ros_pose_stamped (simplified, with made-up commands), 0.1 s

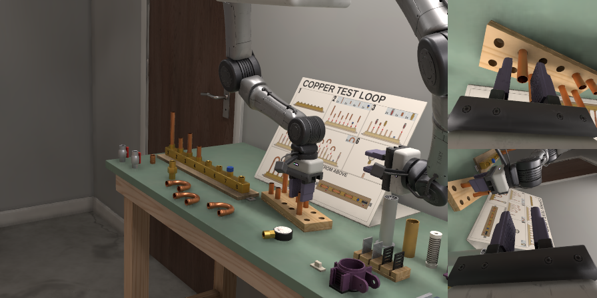R 104 -245 233, 0 100 -1, 0 1 100, 27. L 109 -14 80, 0 0 -100, -4 100 0, 30. Base. Camera -902 -1077 586, 56 79 -26, 82 -57 5
right_pose: {position: {x: 0.1044, y: -0.2449, z: 0.2334}, orientation: {x: 0.000, y: -0.709, z: -0.705, w: 0.001}}
right_gripper: {position: 0.0265}
left_pose: {position: {x: 0.1092, y: -0.0144, z: 0.0805}, orientation: {x: 0.019, y: -1.000, z: 0.002, w: 0.000}}
left_gripper: {position: 0.0300}
base: {forward: 0.0000, left: 0.0000, turn_left: 0.000}

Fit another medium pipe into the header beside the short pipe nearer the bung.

right_pose: {position: {x: 0.1043, y: -0.2449, z: 0.2334}, orientation: {x: 0.000, y: -0.709, z: -0.705, w: 0.001}}
left_pose: {position: {x: 0.1092, y: -0.0144, z: 0.0645}, orientation: {x: 0.019, y: -1.000, z: 0.002, w: 0.000}}
base: {forward: 0.0001, left: -0.0001, turn_left: 0.000}
